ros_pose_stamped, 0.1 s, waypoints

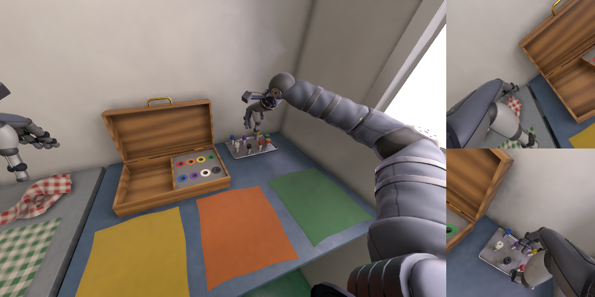R 607 -332 165, 0 0 -100, 100 -1 0, 39, tips 15 20 124, 24 74 125, 7 74 125, -10 40 66, -21 39 60. L 519 279 255, 0 0 -100, -100 0 0, 96, tips 15 12 123, 21 -106 124, 4 -106 125, -13 -107 122, -28 -104 102. Base. Head -20 37. Camera 132 -30 478, 75 -27 -61, -34 -94 0
right_pose: {position: {x: 0.6068, y: -0.3315, z: 0.1650}, orientation: {x: -0.709, y: -0.705, z: -0.001, w: 0.001}}
right_gripper: {position: 0.0388}
right_thumb: {thumb_x: 0.0149, thumb_y: 0.0199, thumb_z: 0.1241}
right_index: {index_x: 0.0236, index_y: 0.0738, index_z: 0.1252}
right_middle: {middle_x: 0.0065, middle_y: 0.0735, middle_z: 0.1253}
right_ring: {ring_x: -0.0098, ring_y: 0.0400, ring_z: 0.0657}
right_little: {little_x: -0.0210, little_y: 0.0392, little_z: 0.0595}
left_pose: {position: {x: 0.5193, y: 0.2795, z: 0.2551}, orientation: {x: -0.707, y: 0.707, z: 0.000, w: 0.000}}
left_gripper: {position: 0.0960}
left_thumb: {thumb_x: 0.0151, thumb_y: 0.0120, thumb_z: 0.1231}
left_index: {index_x: 0.0211, index_y: -0.1057, index_z: 0.1242}
left_middle: {middle_x: 0.0040, middle_y: -0.1063, middle_z: 0.1253}
left_ring: {ring_x: -0.0125, ring_y: -0.1069, ring_z: 0.1216}
left_little: {little_x: -0.0282, little_y: -0.1044, little_z: 0.1022}
base: {forward: 0.0000, left: 0.0000, turn_left: 0.000}
head: {pan: -0.350, tilt: 0.650}

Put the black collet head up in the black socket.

right_pose: {position: {x: 0.6239, y: -0.3463, z: 0.1378}, orientation: {x: -0.707, y: -0.708, z: -0.001, w: 0.003}}
right_gripper: {position: 0.0395}
right_thumb: {thumb_x: 0.0148, thumb_y: 0.0190, thumb_z: 0.1241}
right_index: {index_x: 0.0236, index_y: 0.0744, index_z: 0.1252}
right_middle: {middle_x: 0.0068, middle_y: 0.0740, middle_z: 0.1254}
right_ring: {ring_x: -0.0099, ring_y: 0.0399, ring_z: 0.0654}
right_little: {little_x: -0.0214, little_y: 0.0393, little_z: 0.0598}
left_pose: {position: {x: 0.5196, y: 0.2794, z: 0.2550}, orientation: {x: -0.707, y: 0.707, z: 0.000, w: 0.000}}
left_thumb: {thumb_x: 0.0150, thumb_y: 0.0120, thumb_z: 0.1231}
left_index: {index_x: 0.0211, index_y: -0.1056, index_z: 0.1242}
left_middle: {middle_x: 0.0040, middle_y: -0.1062, middle_z: 0.1253}
base: {forward: -0.0002, left: 0.0000, turn_left: 0.000}
head: {pan: -0.349, tilt: 0.654}
